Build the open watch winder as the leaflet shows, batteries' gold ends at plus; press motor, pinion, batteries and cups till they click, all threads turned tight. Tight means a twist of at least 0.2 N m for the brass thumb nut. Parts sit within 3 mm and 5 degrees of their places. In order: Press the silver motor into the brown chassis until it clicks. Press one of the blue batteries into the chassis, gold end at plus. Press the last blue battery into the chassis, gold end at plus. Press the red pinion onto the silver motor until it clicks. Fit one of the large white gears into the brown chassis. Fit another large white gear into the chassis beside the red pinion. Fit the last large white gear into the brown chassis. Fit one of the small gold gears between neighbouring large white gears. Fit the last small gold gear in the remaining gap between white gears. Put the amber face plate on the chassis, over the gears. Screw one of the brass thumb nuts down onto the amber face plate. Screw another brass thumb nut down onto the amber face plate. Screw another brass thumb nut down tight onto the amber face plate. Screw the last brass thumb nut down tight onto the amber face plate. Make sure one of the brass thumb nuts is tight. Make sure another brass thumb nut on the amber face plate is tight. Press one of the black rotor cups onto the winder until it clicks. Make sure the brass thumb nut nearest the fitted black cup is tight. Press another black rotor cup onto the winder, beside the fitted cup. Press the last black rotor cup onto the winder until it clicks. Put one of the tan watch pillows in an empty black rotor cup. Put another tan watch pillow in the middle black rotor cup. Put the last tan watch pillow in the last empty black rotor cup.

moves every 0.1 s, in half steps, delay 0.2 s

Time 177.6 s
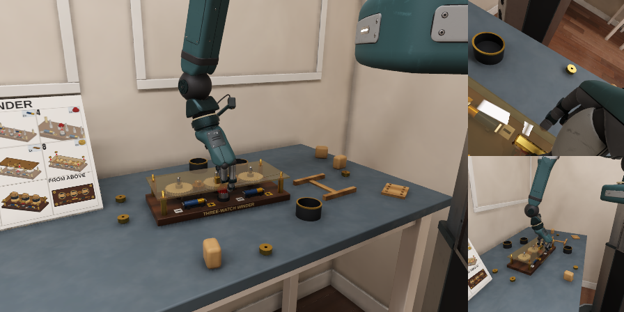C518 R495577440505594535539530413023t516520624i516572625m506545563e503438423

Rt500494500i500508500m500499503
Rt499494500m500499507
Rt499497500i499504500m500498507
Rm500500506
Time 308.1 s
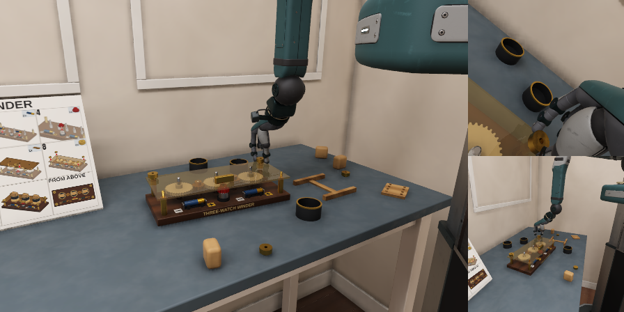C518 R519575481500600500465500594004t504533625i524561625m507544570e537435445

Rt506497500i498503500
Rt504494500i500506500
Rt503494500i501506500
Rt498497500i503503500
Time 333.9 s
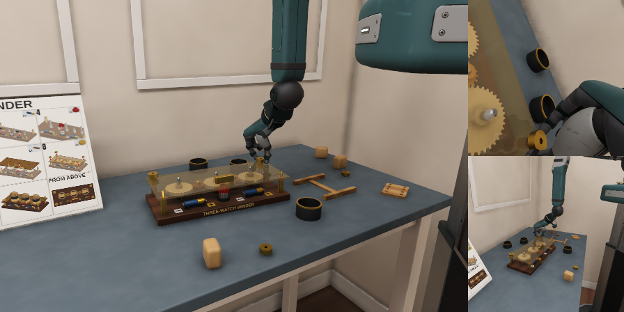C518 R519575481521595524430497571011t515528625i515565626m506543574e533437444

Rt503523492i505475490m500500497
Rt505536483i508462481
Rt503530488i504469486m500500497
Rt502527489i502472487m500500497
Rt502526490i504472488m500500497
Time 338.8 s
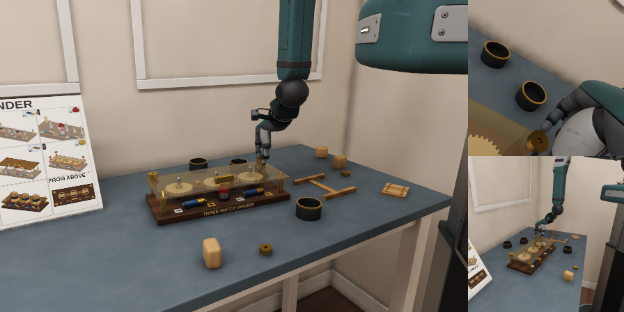C518 R520575481490600501479497598018t515524624i515570626m506543574e538435445

R568496532501514498500
R582508539499516496500
R589510539499516496500
R592510533499516496500
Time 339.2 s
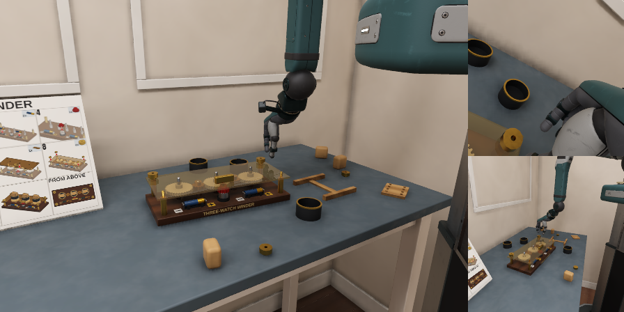C518 R530571487491600502486497599019t515523624i515571626m506543574e547432447

R593510530499518496500
R596508526499518496500
R598510522499516496500
R599510519499516496500
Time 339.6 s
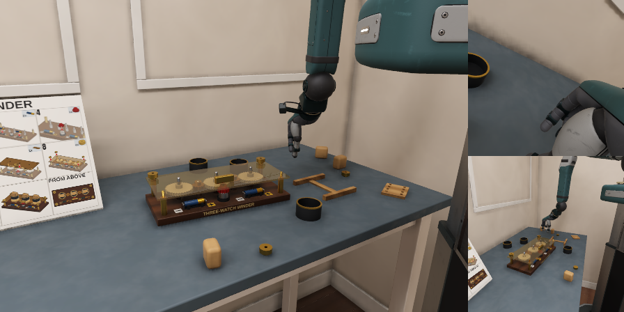C518 R549573494494600502499498600019t515523624i515571626m506543574e559435450

R600508515499516496500
R599508510499516496500
R598508506499516496500
R593508502499516498500
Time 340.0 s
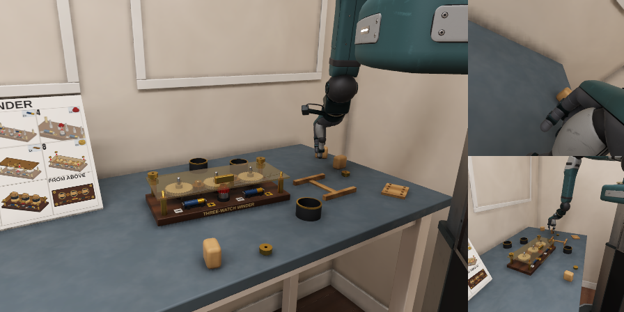C518 R570575498497600501511499599019t515523624i515571626m506543574e572437450

R584510498499514498500
R561516497499510498500
R536522498
R517518499501502498500
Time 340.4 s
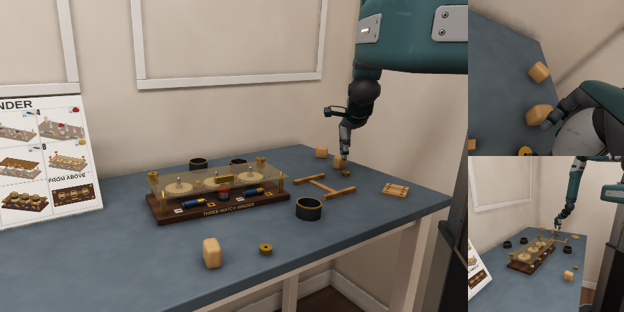C518 R588577498499600500522500598019t515523624i515571626m506543574e583440449

hold
hold
hold
hold
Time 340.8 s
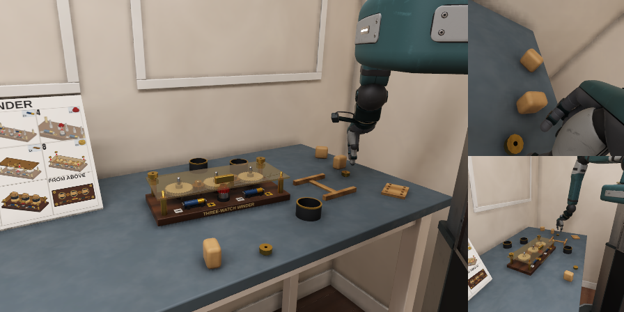C518 R591580498500600500523500597019t515523624i515571626m506543574e584442449

R491514503500498500500
R482530505500496500500
R482538505500496500500
R489540503
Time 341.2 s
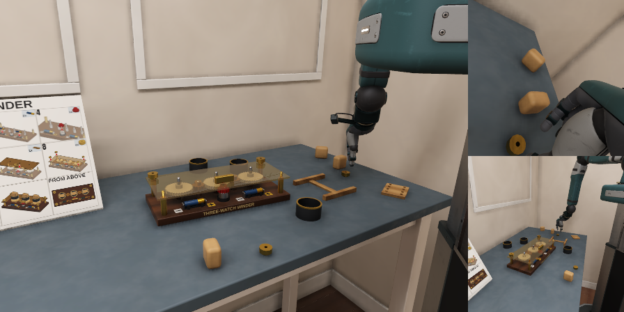C518 R590583498500600500522500598019t515523624i515571626m506543574e583445450

R494534500500498500500
R498526499
R500514500
R500504500
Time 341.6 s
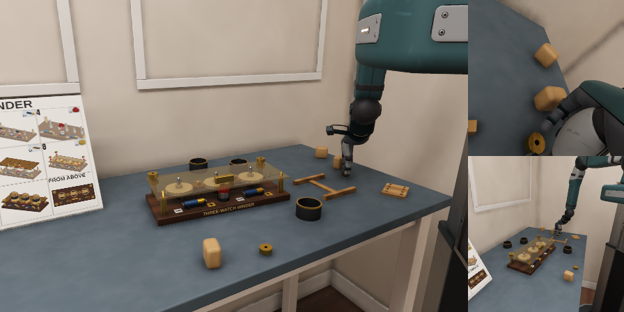C518 R588591499500600500520500598019t515523624i515571626m506543574e582452451

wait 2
Rt500504500i500494500
hold
Rt500504500i500494500
Rt500504500i500494500
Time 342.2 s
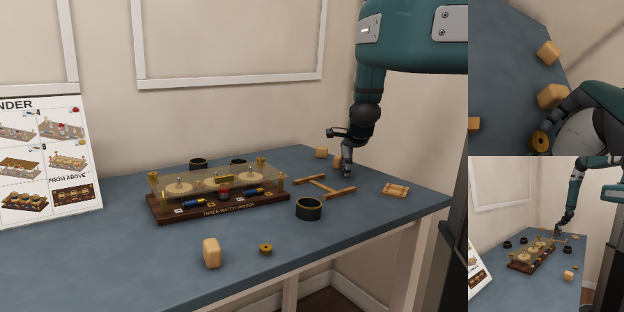C518 R588591499500600500520500598017t515524624i515569626m506543574e582453451

Ri500494500
Rt500504500
Rt500502499i500496498
Rt501507498i502492497m500500498
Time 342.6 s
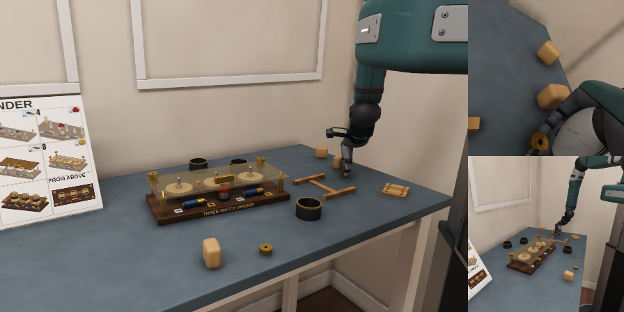C518 R588591499500600500520500598011t515527624i515564626m506543574e582452451

Rt501512497i502488496m500500497
hold
Rm500500497
Rm500500497
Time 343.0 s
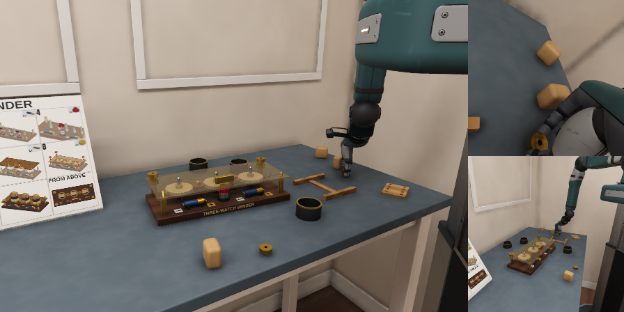C518 R588591499500600500520500598010t515528624i516562625m506543572e582453451

Rm500500497
hold
Rm500500497
R500488500
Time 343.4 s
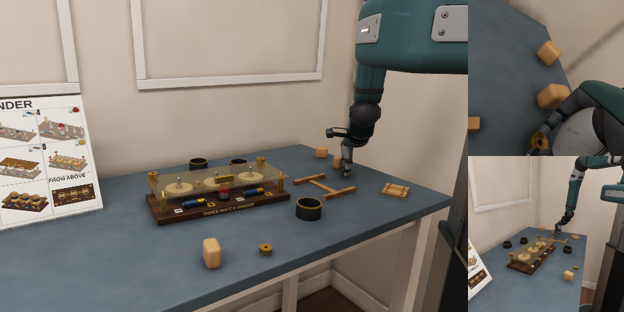C518 R588591499500600500520500598009t515528624i515562625m507543569e582453451

R500464500
R487444500500498500500m500500497
R466432501500494500500
R440438499500488500500
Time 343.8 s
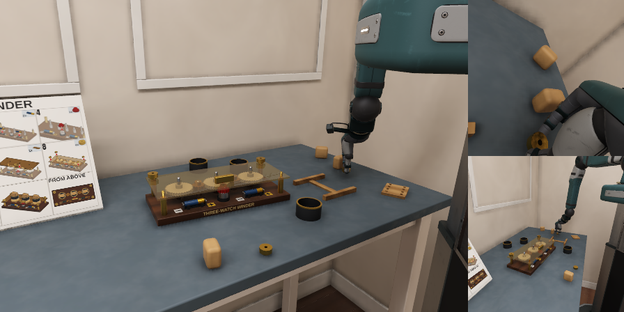C518 R587585499500600500520500598009t515528624i515562625m507543566e581446451

R418458497500482500500m500501498
R402474492498478499500
R397482488498478499500
R396484484500478500500
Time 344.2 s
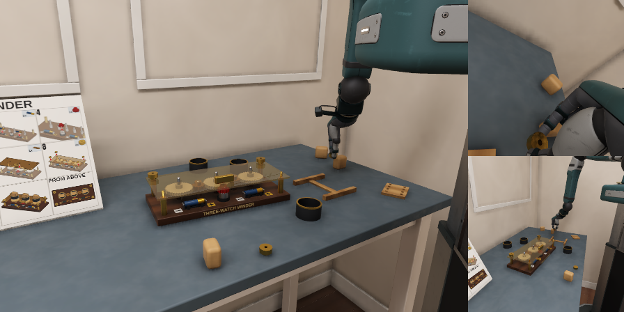C518 R571575498500600500507500600010t515528624i515562625m507544563e571436450

R397482480500478500500
R397482476500478500500
R398482472499478502500
R399482466499478502500
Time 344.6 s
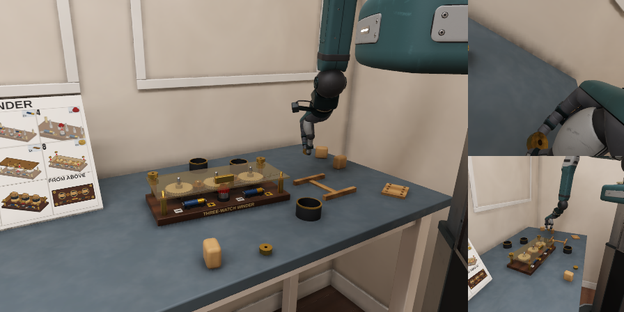C518 R550571494501600500491500600010t515528624i515562625m507544563e558432449

R401482460500476500500
R402482457500476500500
R403482455500476500500
R405482453499478502500
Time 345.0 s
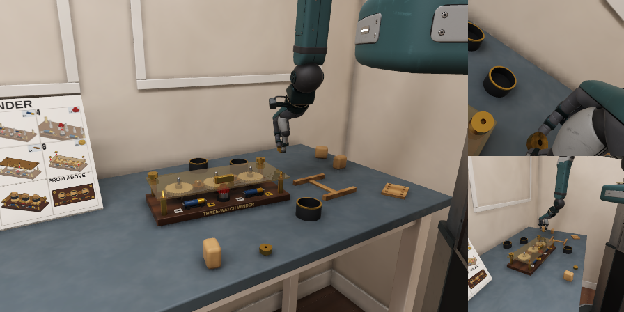C518 R530567486501600500473500596010t515528624i515562625m507544563e544427445

R406484451499478502500
R405488453500476500500
R403490455500476500500
R403492455500476500500
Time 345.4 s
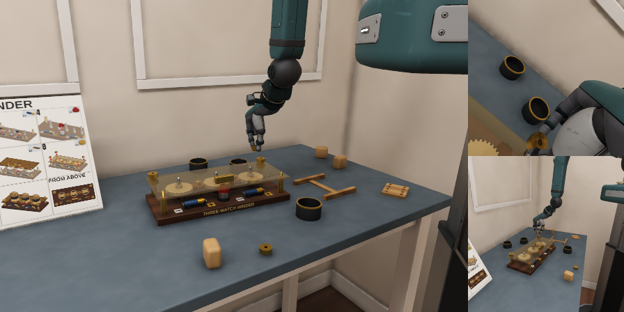C518 R510564476500600500457500590010t515528624i515562625m507544563e532424439

R403494453500476500500
R405494447500476500500
R408494444499476502500
R411494440499476502500
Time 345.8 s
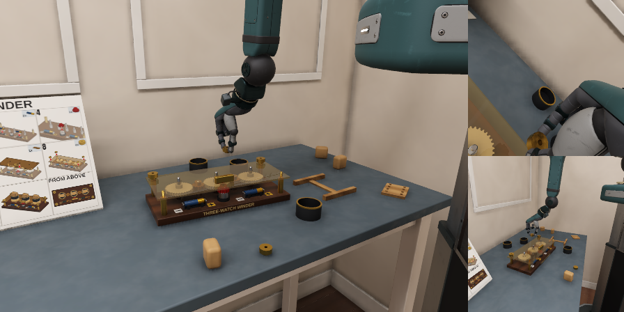C518 R490562466500600500441500581010t515528624i515562625m507544563e520423431

R413492435500476500500
R416492431500476500500
R421494429500478500500
R424494425499478502500
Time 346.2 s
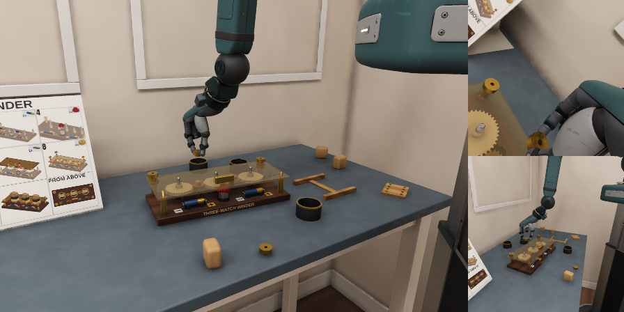C518 R472561453500600501428500569010t515528624i515562625m507544563e509422422

R428494420500478500500
R431494417500476500500
R434494414500478500500
R438494413500478500500
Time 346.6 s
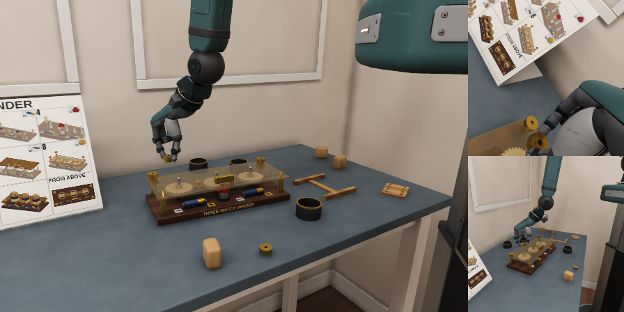C518 R457560437500600501417500555010t515528624i515562625m507544563e501422411

R441494410500478500500
R446494409500478500500
R449494406500478500500
R456494410500480500500
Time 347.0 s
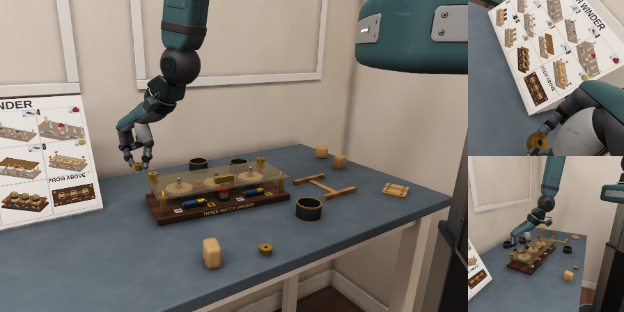C518 R444559419500600501409500541010t515528624i515562625m507544563e495421400

R464494418499482502500
R476496441499488502500
R490498472
hold
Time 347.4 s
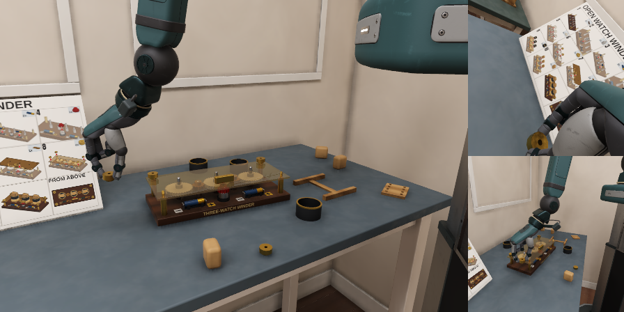C518 R437558403500600501404499528010t515528624i515562625m507544563e491421390

hold
B499500501
B491500510
B477499527
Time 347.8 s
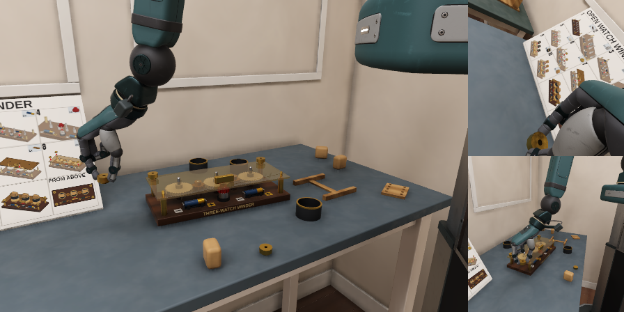C518 R436558402499600500404499528010t515528624i515562625m507544563e491421390

R506496495500498500500 B463499545
R508494494 B454498555
R505496498 B452497558
B457498553
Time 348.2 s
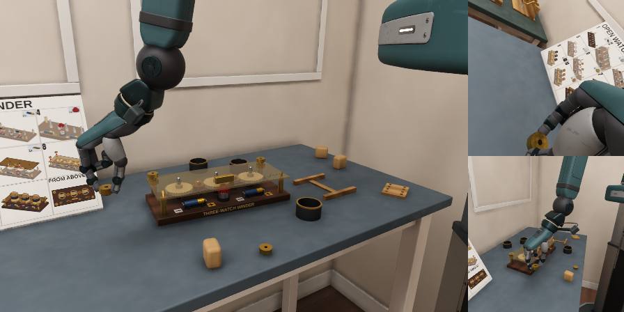C518 R447557381500600500401500516010t515528624i515562625m507544563e503421376

B468499537
B484499518
R494502503 B496500502
R494504503 B501500489
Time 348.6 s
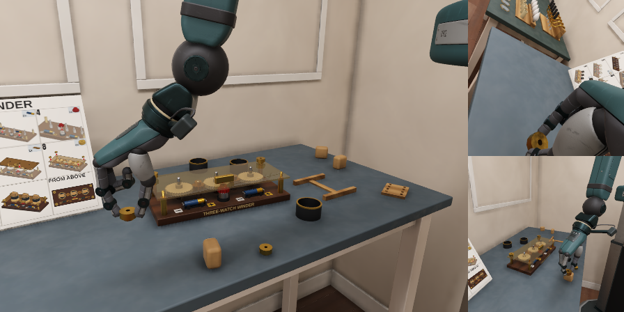C518 R460557363499600500400499504010t515528624i515562625m507544563e516421364

B501500480
B500500471
R502498501t501512497i501490497m500501500 B500500462
R499500502 B500500453
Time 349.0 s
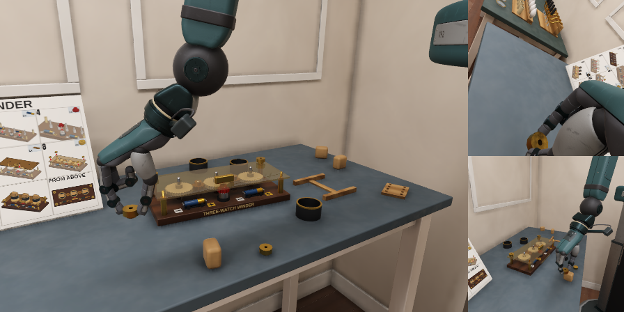C518 R460558371500600500400500510010t515528624i515562625m507544563e516421369

B500500446
R501500503500502500500 B500500439
B500500433
R500498500500500500500 B500500428
